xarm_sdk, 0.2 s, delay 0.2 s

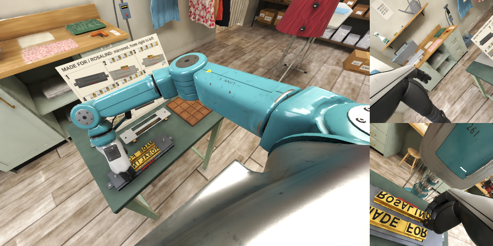R 374 -2 42, 6 0 -100, -99 16 -6, 10, tips 14 35 124, 25 61 126, 6 58 124. L 504 353 420, 0 0 -100, -100 0 0, 96, tips 15 12 123, 21 -106 124, 4 -106 125. Base. Head -38 52. Camera 119 -46 520, 49 -38 -79, -61 -79 0
right.set_servo_cartesian([374.0, -2.1, 41.6, -176.4, 0.3, -99.0])
right.set_gripper_position(87)
right.move_thumb(14.5, 34.6, 123.8)
right.move_index(24.6, 60.8, 125.6)
right.move_middle(5.9, 57.9, 124.2)
left.set_servo_cartesian([503.7, 352.7, 419.6, 180.0, 0.0, -90.0])
left.set_gripper_position(850)
left.move_thumb(15.2, 12.0, 123.1)
left.move_index(21.2, -105.7, 124.2)
left.move_middle(4.1, -106.2, 125.3)
base.move(0.0, 0.0, 0.0)
head.move(-37.8, 51.9)

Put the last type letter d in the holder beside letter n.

right.set_servo_cartesian([374.2, -2.2, 37.5, -181.5, -0.9, -99.0])
right.set_gripper_position(0)
right.move_thumb(18.1, 43.5, 121.1)
right.move_index(22.6, 51.8, 122.6)
right.move_middle(5.9, 58.1, 124.3)
left.set_servo_cartesian([503.5, 352.7, 419.8, 180.0, 0.0, -90.0])
head.move(-37.7, 51.9)
